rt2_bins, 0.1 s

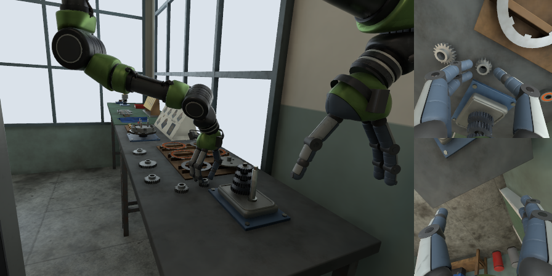R 636 -135 188, 0 0 -100, 100 0 0, 126, tips 0 -75 146, 12 74 147, -12 74 147. L 443 202 30, -8 -7 -99, 73 67 -10, 37, tips 0 27 145, 12 -27 147, -12 -27 147. Base. Camera 387 -473 319, 8 97 -24, 100 -7 6

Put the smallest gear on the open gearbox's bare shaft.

0 128 128 128 128 128 128 0 128 128 128 128 128 128 128 128 128 128 128 128 128 128 128 180 128 128 128 128 128 128 128 128 128 128 128 128
